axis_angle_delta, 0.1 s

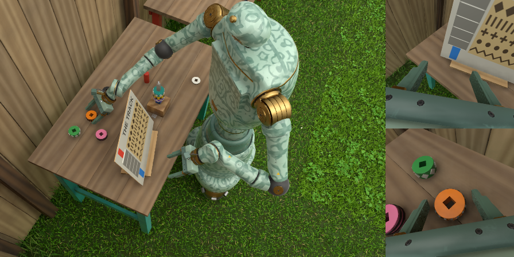R 693 -248 741, 76 7 -65, 10 -100 0, 80. L 444 199 884, 75 -24 -62, -31 -95 -1, 80. Base. Camera 660 659 2171, -25 -41 -88, -92 39 9

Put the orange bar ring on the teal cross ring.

right position: 0.0 0.0 -0.1; gripper: 4.2
left position: 0.0 0.0 0.0
base: 0.0 0.0 0.0
